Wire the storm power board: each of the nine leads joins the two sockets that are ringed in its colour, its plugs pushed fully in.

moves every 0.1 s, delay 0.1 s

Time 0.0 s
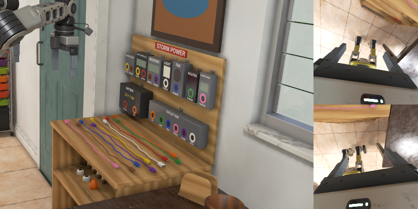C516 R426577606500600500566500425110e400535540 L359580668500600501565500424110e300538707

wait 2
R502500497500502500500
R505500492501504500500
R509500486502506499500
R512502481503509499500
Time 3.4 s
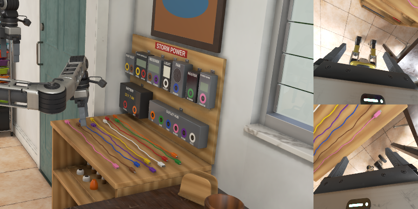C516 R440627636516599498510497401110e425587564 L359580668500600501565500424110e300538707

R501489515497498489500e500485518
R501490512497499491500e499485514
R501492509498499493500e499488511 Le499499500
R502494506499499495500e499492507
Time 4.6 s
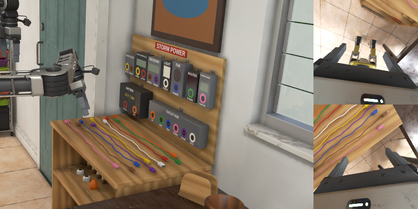C516 R441621643536593494511489401110e425577575 L359580668500600501565500424110e300538707

B527499461
R502501499 L503501500 B536498447
B543498437
B546497432
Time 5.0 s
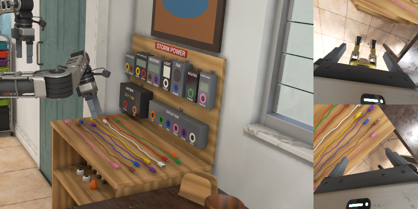C516 R455621633535593490499489401110e429577568 L377580668500600500555500417110e319538713

B547497431
B544497435
R500500499 B537498444
B528499457
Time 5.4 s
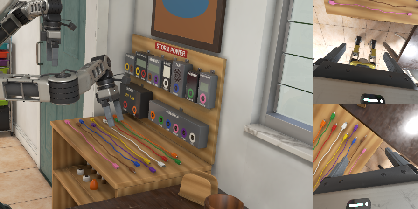C516 R474621614532593483479489403110e436577555 L405580663500600500538500407110e357538719

R499499500 B518499473
R499499501 B508500491
R499500502 L499500501 B511500511
B524501530
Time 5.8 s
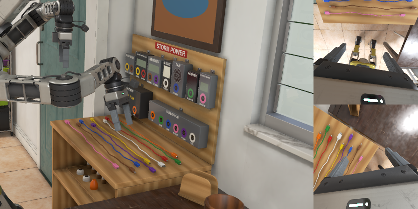C516 R480621607530593481473489404110e438577549 L414580661500600501532500405110e374538719

R502501503 L502501503 B541502546
B550502555
B551502556
B544502548
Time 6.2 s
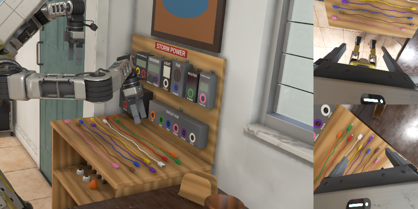C516 R496621634533593485487489401110e460577568 L424580678500600500545500411110e375538729

B531501533
B513500514
R499499497 L498499497
hold
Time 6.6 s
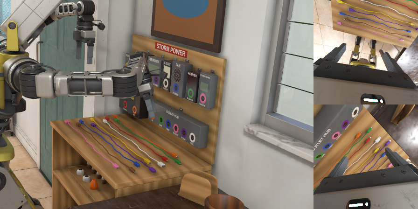C516 R505622651534593488495489401110e478577586 L429580689500600500552500414110e377538737

R500500500
hold
hold
hold
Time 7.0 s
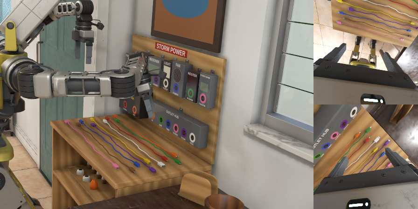C516 R504621650534593488495489401110e477577585 L428580688500600500552500414110e377538737

R502503501500502499460 L503507506502498499460
R504507502500505498460 L507516514503495497460
R506513504499507496460 L512527524505491495460
R508516506499510495463 L516535531508488494462
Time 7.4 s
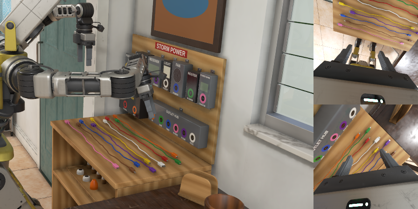C516 R506623650535593486490489401070e477578586 L430584692503600504556501417070e376539738

R509518506499511495500 L517538534509487493500
R510518505499511495500 L517539534509487493500e499510508
R510517506499511494500 L517538535508487493500e499509507
R509517506499511494500 L517538535508487493500
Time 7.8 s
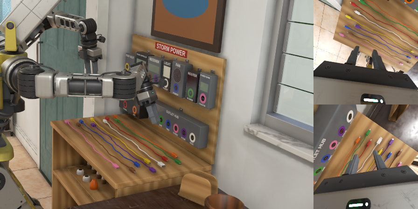C516 R509631653539590479473489404043e478581592 L437600706510598518571505430039e376544742

R509518506499511494500 L516538535509487493500
R509518505499511495500 L516538534509487493500
R509517505499511495500 L517538534509487492500
R509517506499511494500 L517538535509487492500
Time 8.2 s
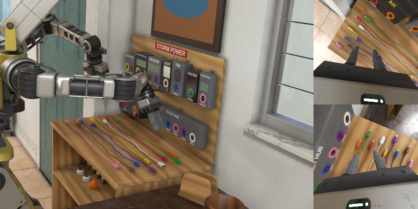C516 R513638655542586471457491410043e477585600 L444617721515593532584505446039e378549745

R509518506499511494500 L516538535509487493500
R509517506500511494500 L516537534509487493500
R508517505500511494500 L516537534509487493500
R508517505499511494500 L516537535509487493500e518520495
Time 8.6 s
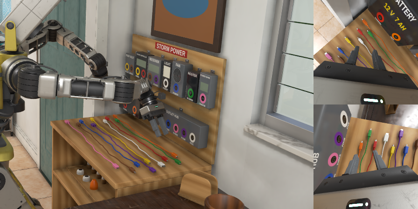C516 R517646658544582463442494419043e475589608 L451633736517586548593502463039e383557745

R508518506499511495500 L515537535508487493500e518524495
R509517506499511495500 L516536535508488493500e514534499
R510516502499509495500 L514532538506491494500e510535501
R510515499500507496500 L513528539504494496500
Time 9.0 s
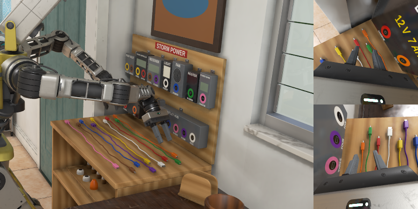C516 R521653660543578454429498430043e472594619 L457649752514578560598497481039e391569744

R509511494500504498500 L511520536
R508507493 L508515529e497523505
R506504494 L505508519
R503502497500500500500 L501505510
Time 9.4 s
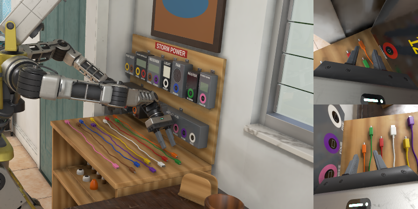C516 R524658658543577452425500434043e469597622 L460657766514577563599495485039e392579745

R501501499
hold
hold
hold
R500504498500501500500 L499505502500499500500
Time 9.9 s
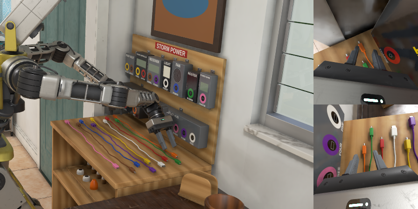C516 R525658658543577452425500433043e469598622 L461658767514577563599495484039e391581745

R501508496500502500500 L498510504501498500500
R502510493 L497513506501498500500
R503509491500501500500 L496512508
R505507490500501500500 L494509509500499500500
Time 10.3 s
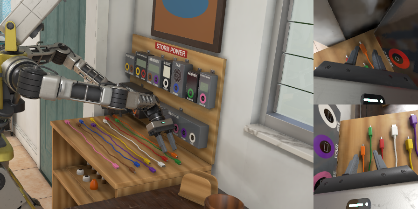C516 R526661656542577451424500435043e469599622 L460662769513576564599495487039e391583745

R505505491 L494505510
R503502494 L495503508
R501501498
L499503503
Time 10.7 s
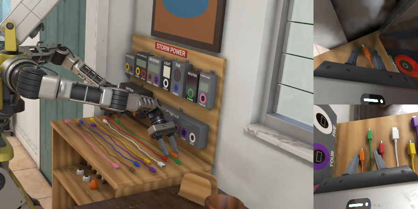C516 R527663652541577451424500436043e470600620 L458663772512576564599495487039e390584746

R500500501500500500460 L499503503500500500461
R500500501500500500460
R500500500500500500465
hold
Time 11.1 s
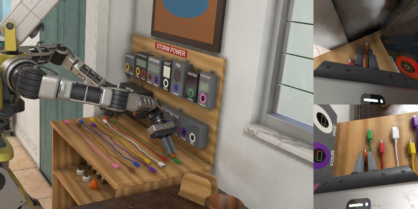C516 R527663653542577451424500435012e470600620 L458663772512576563599495487012e390585746

hold
hold
hold
hold
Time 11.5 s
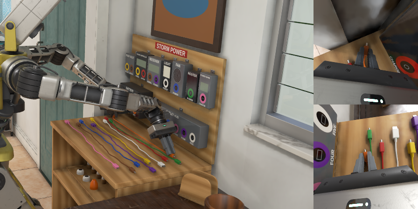C516 R527663653541577452424500435011e470600619 L458663772512576563599495487012e390584746

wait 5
R501494499 L500496501
R501487499 L500488501
R501479499 L500479500
R500474499 L498474498
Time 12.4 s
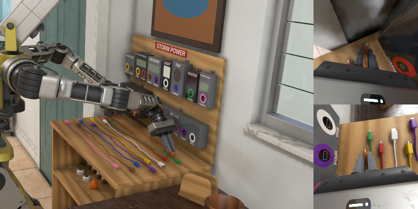C516 R527660653541577451424500435011e471598619 L458660772512576563599495487012e389583747

R497473498499501500500 L497473497
R493476495 L493477493500498500500
R483485486500502500500 L483486484500494501500
R473493476500503500500 L474493475500490501500
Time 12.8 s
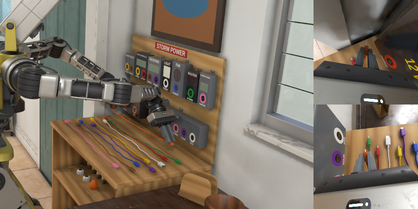C516 R525649652541577451423500436011e473593615 L455650770511576564599494489012e386577748

R468498470500503500500 L468497470500488501500
R466499469500503500500e506492464 L466499469500488501500
R465499469500503501500e504483467 L465500468500488502500
R465499469500504501500e503475473 L466499468500488502500
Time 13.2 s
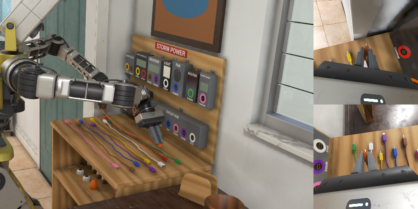C516 R511648639540577450421501439011e477590599 L442649757500576565600496506012e385574749

R464500468500504501500e500473476 L466499468500487501500e502501499
R464500468500504501500e499474477 L465499468499487501500e504499497
R464499468500504500500e497483476 L465499467499488501500
R465500468500504500500e497494474 L465499467500488502500
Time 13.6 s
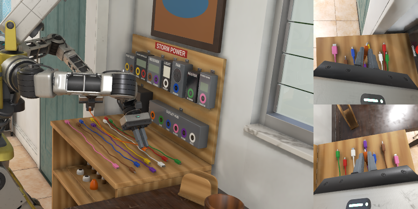C516 R497647625537577448418501443011e477579588 L428648743487577563597497524012e385574749

R465500469500503501500 L466499468500488502500
R465499469500503501500 L467499467500488501500e509498493
R465501469499504500500e494502475 L466501467499487501500e510498491
R468500471499504500500 L468500470500488501500e508499494
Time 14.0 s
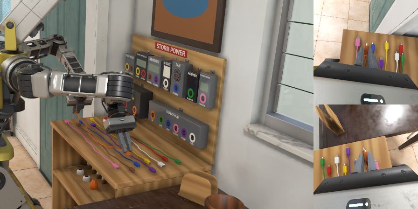C516 R482647611534577446416500446011e476579576 L413648728475576560592498540012e388574747

R476507478 L476507478500491501500
R485517485 L485517487499495501500
R494525493500501500500 L493524495499497501500
R499527497 L498528499
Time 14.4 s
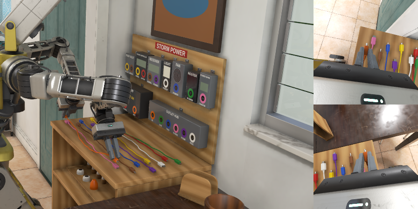C516 R473652603533577445414500449011e474580569 L405653720468577556586500550012e391576745

R501525499 L500526501
R501521500 L500521501
R500514500 L499513501
R500507500 L500507500
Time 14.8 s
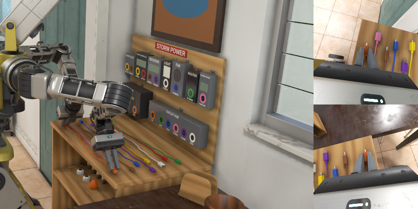C516 R474662602533577445414500449011e475586571 L404663720467576555586500551012e393583744

hold
hold
hold
L500500500
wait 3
R500500500500500500510 L500500500500500500510
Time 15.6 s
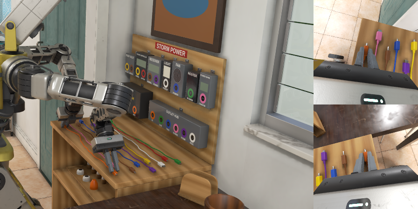C516 R474663602533577445414500449011e475587572 L404664720467576555586500551012e393584744

R500500500500500500508 L500500500500500500508
hold
hold
R499499500
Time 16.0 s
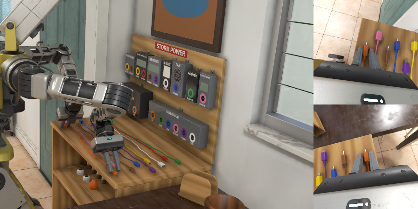C516 R474663602533577445414500449019e475587572 L404664720467576555586500551020e393584744

L501499500
R499496501 L501496499
R499491504 L502490496
R501486508500500500505 L506486496500501500503
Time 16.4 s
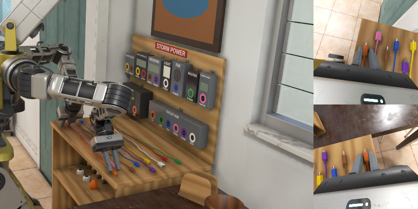C516 R473661603533577445414500449019e475586572 L404662720467576555586500551020e393584744

R508484513 L515485499500504500500
R518484519 L524485504500507500500
R529486525 L534487509500510500500
R538490528499499500500 L540490514500511499500
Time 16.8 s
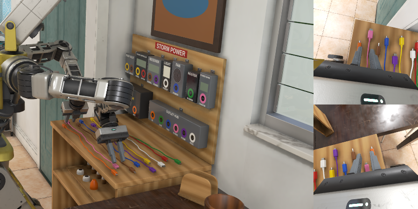C516 R478655609533577445414500449024e476583575 L412656720471576558590500544023e394580743

R543496529 L542495518500508499500
R544501527 L541500520500505500500
R545504526 L540503521
R546506526 L539504522
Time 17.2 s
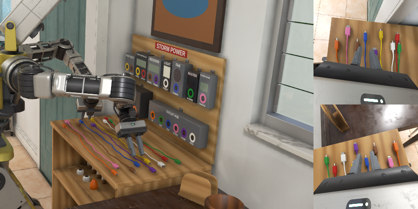C516 R496653621533576444414500449024e477582585 L429654728477577560594500535023e397577740

R546506526 L539504522
R546506525 L539505522
R546506525 L539505522
R543506524 L536504520
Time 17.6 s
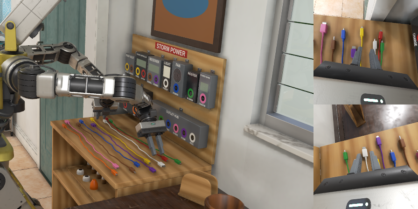C516 R515656633532576444414499449024e477585598 L446656738477576560594500535023e401580736

R536505521 L529503516
R527503515 L520503510
R516502508 L511502506
R507502504 L505501503
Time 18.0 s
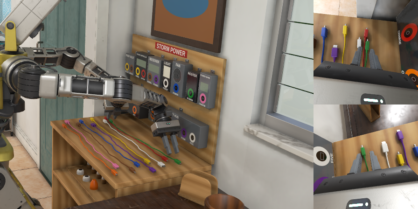C516 R529657641532577444414499449024e474590614 L457657745477576560594501535023e406585730

L502500501
R501500500
hold
hold
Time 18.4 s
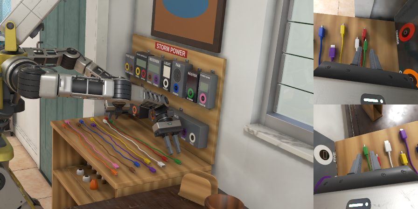C516 R530657642533576445414500449024e473591616 L457657745477576560594500535023e407585729

R500506499501499500500 L499504502500497499500
R501512497501498500500 L499508504500494500500
R503515494500497500500 L498510506500493500500
R504514493500497500500 L497509508500494500500
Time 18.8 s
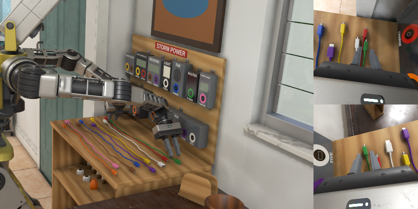C516 R530661641534577446415500447024e473592615 L457660746474577559592500540023e407587728

R505510492 L496508509
R505506491 L496505509
R504503494 L497503507
hold
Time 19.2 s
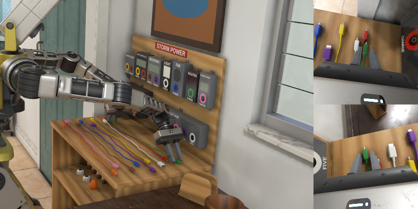C516 R532664638535577447416500445024e473594613 L456662749472577558590500544023e407589728

R501501499500500500475 L499504502500500500477
hold
L499503502
hold
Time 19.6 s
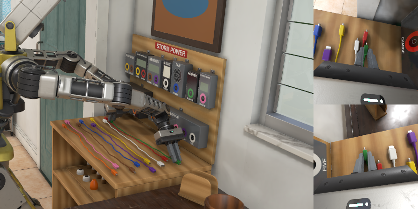C516 R532664637535577447416500445012e474594612 L456662750472577558590500544012e407589729

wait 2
L499502502500500500510
L499502502500500500506
L500501501
R500501500500500500500 L500497499
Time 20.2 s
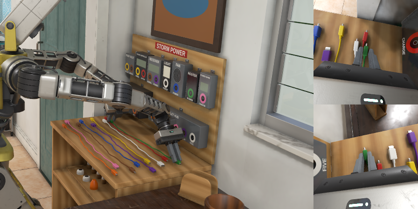C516 R532664637535577447416500445012e474594613 L455662750472577558590500544018e406589729

L501493499
L501490498500500500505
L503487493
L505487489
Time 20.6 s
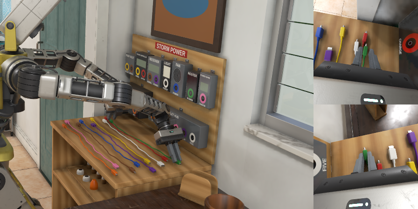C516 R532664637535577447416500445012e474594613 L455659750472577558590500544023e406588729

L506490487
L505493490
L503496494
hold
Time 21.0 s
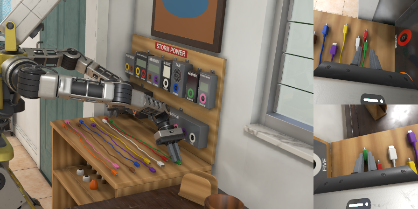C516 R532664637535577447416500445012e474594613 L458655745472577558590500544023e408586727

hold
hold
L500507503500504500503
L500514505500509501500
L498517508500511501500
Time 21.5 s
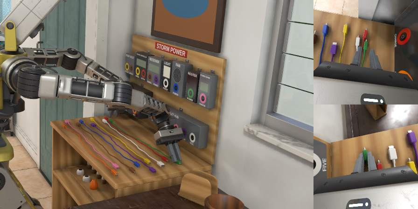C516 R532664637535577447416500445012e474594613 L458656745473577558591500542024e408586727

L497515509500509500500
L496511511500505500500
L496506510
L497502506
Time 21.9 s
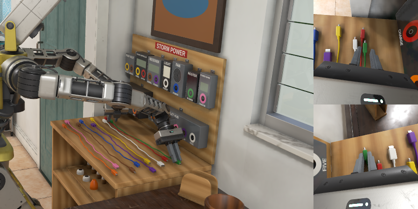C516 R532664637535577446416500445012e474594613 L457662749480576562595500530026e405587731

hold
L500500500
L500500500500500500474
hold
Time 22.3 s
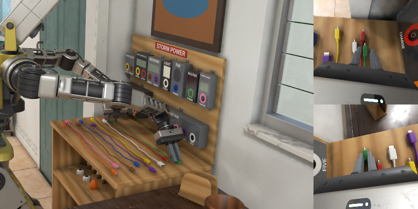C516 R532664637535577447416500445012e474594613 L456662750480576562595500530026e404587732

hold
hold
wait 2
R499498503 L501497497
R497493506 L502492494
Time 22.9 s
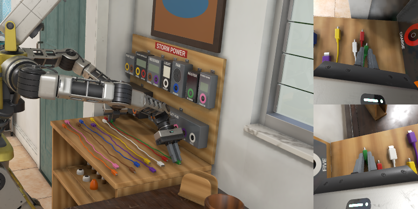C516 R532664637535577447416500445012e474594613 L456662750480576561595500530012e404587732

R496485509500498500500 L505488488500502500500
R495480509500494500500 L509486484499505499500
R497476508500489500500 L513488480499510498500
R499474506500484500500 L516490478499514497500
